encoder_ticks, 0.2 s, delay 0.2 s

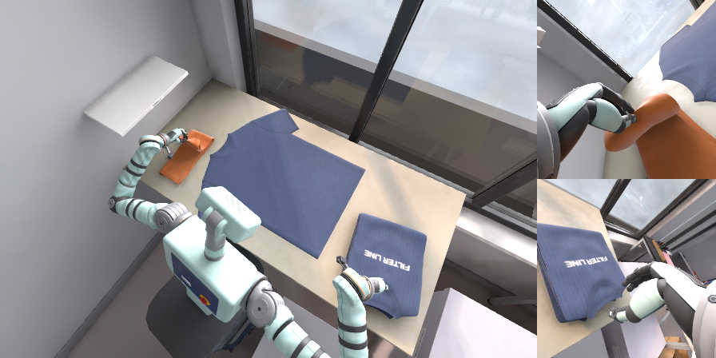R joints -55 92 118 126 145 -142 127, 354 -442 242, 0 0 -100, 68 -73 0, 43, tips 13 12 104, 18 67 105, 3 67 105. L joints -21 60 68 125 96 -78 34, 406 536 108, 33 6 -94, -93 -15 -34, 0, tips 15 -36 102, 18 -49 106, 4 -47 104. Torso joints 92. Base. Camera 109 -282 1151, 33 32 -89, 64 -76 -3
1424,3095,3387,3480,3699,438,3498,43,13,12,104,18,67,105,3,67,105,1811,2731,2826,3466,3145,1163,2435,0,15,-36,102,18,-49,106,4,-47,104,92,0,0,2048

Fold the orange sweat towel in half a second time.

1423,3095,3388,3480,3700,437,3498,42,13,12,104,18,67,105,3,67,105,1779,2609,2876,3548,3172,1163,2388,0,19,-67,82,16,-22,91,4,-36,98,91,0,0,2048
